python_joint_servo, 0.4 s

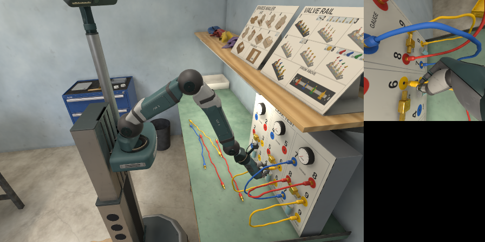R joints 11 48 109 -20 118, 688 -96 185, 84 38 -38, 1 -72 -70, 0, tips 16 36 125, 16 55 126, 6 43 70. Torso joints 780. Base. Camera 264 -769 909, 3 86 -52, 100 -7 -6
arm.servo_j([0.188, 0.838, 1.896, -0.356, 2.065])
arm.gripper.move(0.000)
arm.move_thumb(0.016, 0.036, 0.125)
arm.move_index(0.016, 0.055, 0.126)
arm.move_middle(0.006, 0.043, 0.070)
torso.move(0.780)
base.move(0.000, 0.000, 0.000)

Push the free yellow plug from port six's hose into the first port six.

arm.servo_j([0.185, 0.841, 1.875, -0.338, 2.061])
arm.move_thumb(0.016, 0.047, 0.122)
arm.move_index(0.018, 0.046, 0.123)
